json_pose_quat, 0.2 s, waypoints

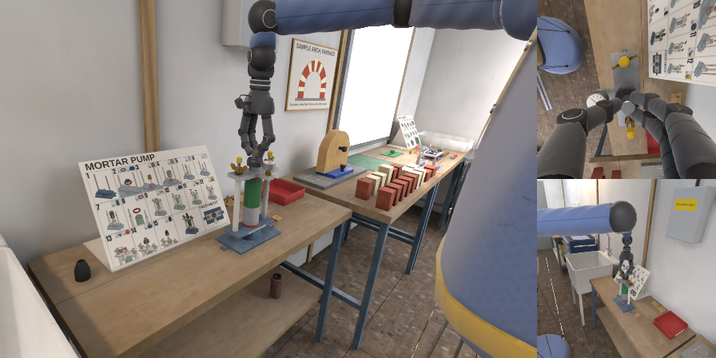R 747 -275 308, 0 -3 -100, 99 -15 0, 12, tips 0 -19 177, 15 15 178, -15 17 179. Base. Camera 149 402 528, 59 -74 -33, -76 -65 9
{"arm": {"position": [0.747, -0.275, 0.308], "rotation": [0.012, 0.759, 0.651, -0.010], "gripper": 0.012, "thumb": [0.000, -0.019, 0.177], "index": [0.015, 0.015, 0.178], "middle": [-0.015, 0.017, 0.179]}, "base": [0.000, 0.000, 0.000]}

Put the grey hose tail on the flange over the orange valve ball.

{"arm": {"position": [0.748, -0.276, 0.307], "rotation": [0.012, 0.758, 0.652, -0.010], "gripper": 0.016, "thumb": [0.000, -0.021, 0.177], "index": [0.015, 0.017, 0.178], "middle": [-0.015, 0.019, 0.179]}}
